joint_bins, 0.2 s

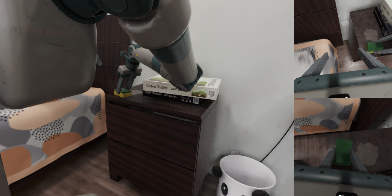R joints 61 -2 -67 78 -122 75 -5, 629 232 622, 14 48 -87, 96 -27 0, 53. L joints 49 72 -38 123 65 -81 -140, 597 433 771, 54 -3 -84, -5 -100 0, 113. Torso joints 461. Camera -134 -397 874, 82 50 -29, 52 -85 2

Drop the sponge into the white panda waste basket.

129 128 129 129 129 129 129 102 128 128 128 128 128 128 128 225 128
